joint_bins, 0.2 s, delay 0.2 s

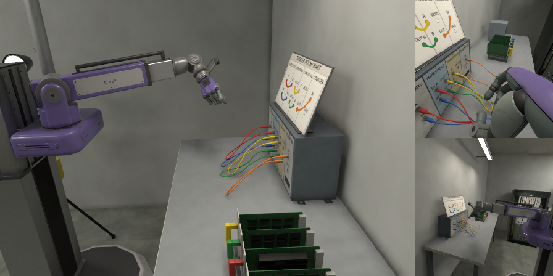R joints -22 95 86 -47 -82 126, 700 105 252, 57 0 -82, 0 -100 0, 7, tips 18 29 104, 18 66 106, 6 36 86, -8 32 78, -18 32 70. Torso joints 704. Base. Camera 638 -1113 589, -2 93 -37, 100 0 -5

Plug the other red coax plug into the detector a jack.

done
